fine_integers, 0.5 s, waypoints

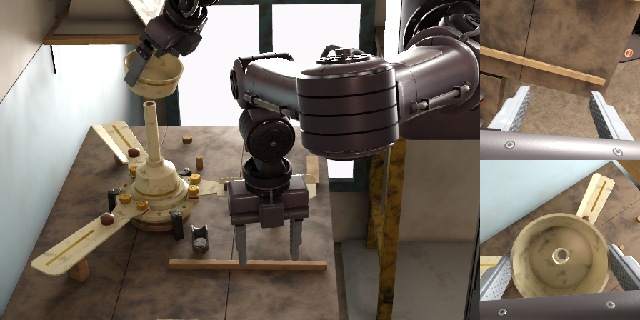R 529 -84 315, 49 -28 -82, -50 -87 0, 102. L 324 216 142, 0 0 -100, -98 -18 0, 67. Base. Camera 290 1168 861, 6 -86 -50, -100 -6 -3
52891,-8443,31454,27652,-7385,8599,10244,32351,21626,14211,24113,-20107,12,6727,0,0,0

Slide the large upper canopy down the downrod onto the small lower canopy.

52887,-8335,30006,27661,-7364,8617,9072,32323,21586,14225,24123,-20123,133,6727,-15,-1,-1
